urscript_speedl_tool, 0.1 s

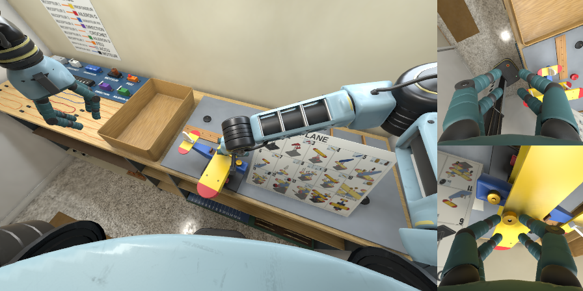R 51 481 293, 3 92 39, -100 0 8, 28, tips 19 -22 131, 19 22 132, -19 22 131, -19 -22 131. L -330 277 263, 0 100 0, 66 0 75, 26, tips 19 21 131, 19 -21 131, -19 -21 131, -19 21 131. Base. Head 5 57. Camera 693, 0 84 54, 100 0 0

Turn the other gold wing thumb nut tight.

speedl(in_tool([-0.002, -0.004, -0.002, 0.00, 0.00, 0.00]), a=5) # right
rq_move(213) # right
set_thumb([0.000, 0.020, 0.000]) # right
set_index([0.000, -0.030, -0.005]) # right
set_middle([0.000, -0.025, 0.000]) # right
set_ring([0.000, 0.026, 0.000]) # right
speedl(in_tool([0.000, 0.000, 0.000, 0.00, 0.00, 0.00]), a=5) # left
rq_move(195) # left
set_thumb([0.000, 0.000, 0.000]) # left
set_index([0.000, 0.000, 0.000]) # left
set_middle([0.000, 0.000, 0.000]) # left
set_ring([0.000, 0.000, 0.000]) # left
set_base([0.000, 0.000, 0.00])
set_head([0.00, 0.00])
